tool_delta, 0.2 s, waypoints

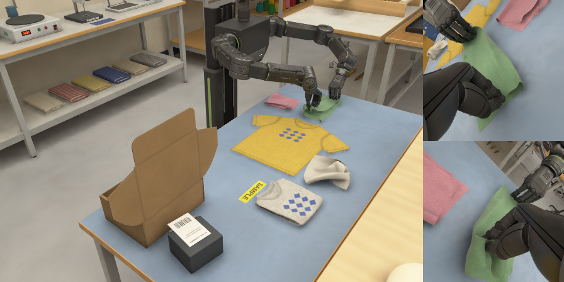R 432 839 1567, -5 100 -6, 64 8 76, 0, tips 11 31 104, 21 38 104, 4 41 106, -11 38 103, -23 40 92. L 580 870 1705, 0 100 0, 64 0 76, 0, tips 12 -37 102, 20 -38 104, 3 -37 104, -11 -38 102, -23 -40 92. Base. Camera 882, -2 55 84, 100 4 0

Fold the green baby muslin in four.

R500494504503500500500t504518493i496492496m500493497r500500500l500500500 L500500501500500500500t502490495i496508496m501504498r500500500l500500500 B500500500
